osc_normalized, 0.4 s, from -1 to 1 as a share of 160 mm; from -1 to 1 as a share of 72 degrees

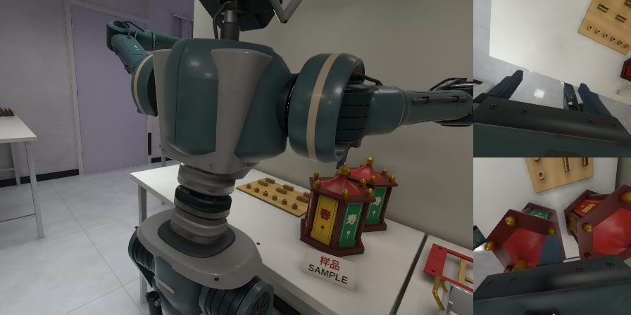R 493 -166 234, 1 0 -100, 99 -16 1, 0. L 379 388 380, 1 -1 -100, 0 -100 1, 110. Base. Camera -395 -333 463, 80 54 -27, 58 -81 9

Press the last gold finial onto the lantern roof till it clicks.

[0.001, 0.000, -0.048, 0.000, 0.000, 0.000, 1.00, 0.000, 0.000, 0.000, 0.000, 0.000, 0.000, -1.00, 0.000, 0.000, 0.000]
